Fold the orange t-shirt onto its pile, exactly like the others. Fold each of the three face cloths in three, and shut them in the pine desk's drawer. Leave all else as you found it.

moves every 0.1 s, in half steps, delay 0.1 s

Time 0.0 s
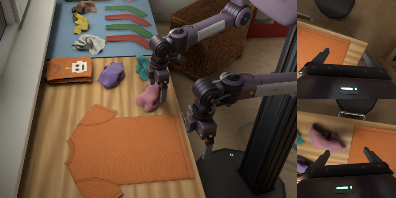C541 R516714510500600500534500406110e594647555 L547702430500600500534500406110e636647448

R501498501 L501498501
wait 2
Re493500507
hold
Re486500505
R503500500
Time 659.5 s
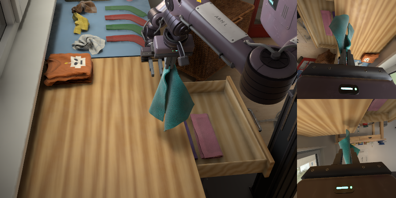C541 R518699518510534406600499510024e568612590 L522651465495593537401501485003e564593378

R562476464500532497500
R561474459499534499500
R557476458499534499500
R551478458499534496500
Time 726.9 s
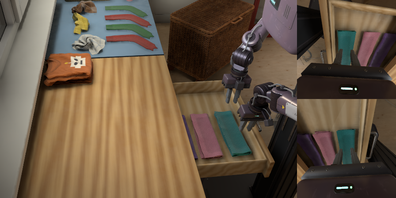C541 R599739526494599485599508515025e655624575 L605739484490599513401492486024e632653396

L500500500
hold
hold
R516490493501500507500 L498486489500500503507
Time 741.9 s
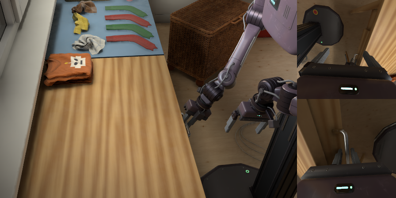C541 R547763511451587494586550512027e619652560 L590710454481597512403482486110e642634370

hold
hold
R503498500
R506498500
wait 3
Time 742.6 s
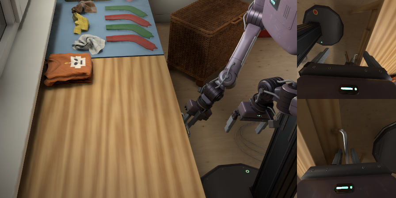C541 R548762511451587494586550512027e619652561 L590710454481597512403482486110e642634370

R501488501
R504478502
R511474503
R517474503
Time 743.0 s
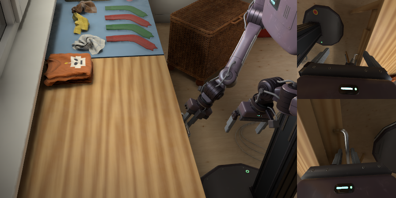C541 R548760511451587494586550512027e620651562 L590710454481597512403482486110e642634370

R517472503
R518470502499500501506
R521466505499498499500
R524464505499498496515
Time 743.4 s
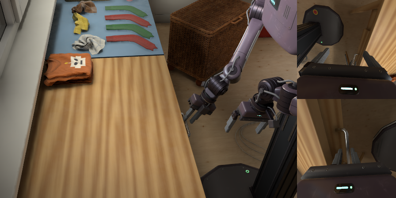C541 R552754512451587493586550512027e623648567 L590710454481597512403482486110e642634370

R522460509497498494500
R525458509497498494514
R526454514497498494500
R528452515496498493510
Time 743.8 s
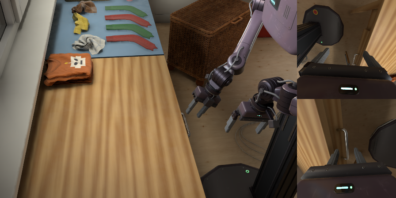C541 R558744513455589491588546513050e627641577 L590710454481597512403482486110e642634370

R525450515496498493500
R526450514497498491512
R526450516498498489500
R525450518498498489512
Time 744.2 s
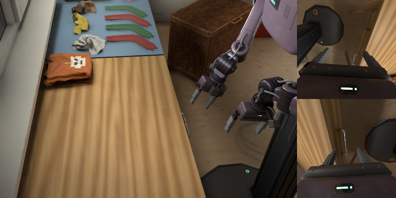C541 R563734516460591488590542513073e629635583 L591710454481597512403482486110e642634370

R523450519496498490500
R523448522498498489513
R523446525496498487500
R523446525496498487512
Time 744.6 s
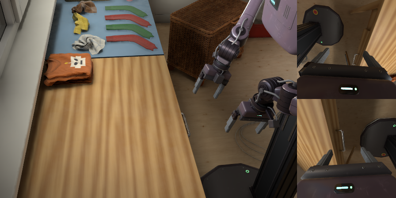C541 R568721522469594485593533514098e627621595 L591710454481597512403482486110e642634370

R523444528498498489500
R522446526498498489500
R514468515
R504490504
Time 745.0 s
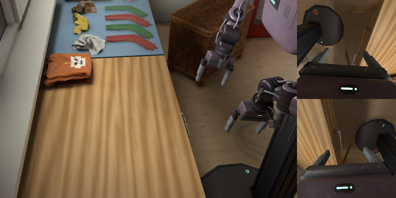C541 R573711527477596483596526514110e623610602 L591710454481597512403482486110e642634370

hold
hold
hold
hold
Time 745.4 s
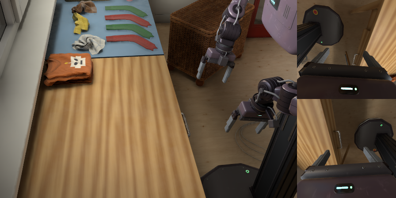C541 R573710527478596483596525514110e622608603 L590710454481597512403482486110e642634370

hold
R501500499
hold
hold
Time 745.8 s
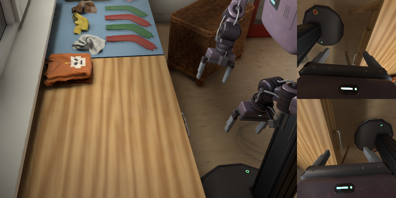C541 R573710527478596483596525514110e622608603 L590710454481597512403482486110e642634370

hold
hold
hold
hold
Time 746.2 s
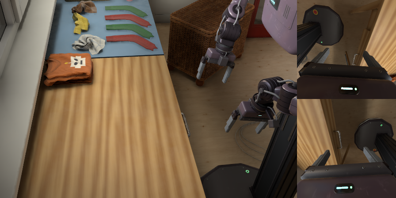C541 R573710527478596483596525514110e622608603 L590710454481597512403482486110e642634370

done
